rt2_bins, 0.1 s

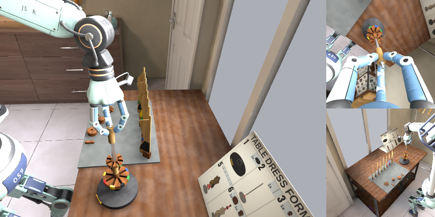R 450 -85 319, 7 -17 -98, 36 -91 18, 16, tips 0 -15 146, 14 7 147, -15 9 146. Base. Camera 554 -508 717, 8 79 -61, 100 -4 7

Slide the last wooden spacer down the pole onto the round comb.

0 128 129 123 115 122 128 254 128 128 128 128 128 128 128 128 128 128 128 128
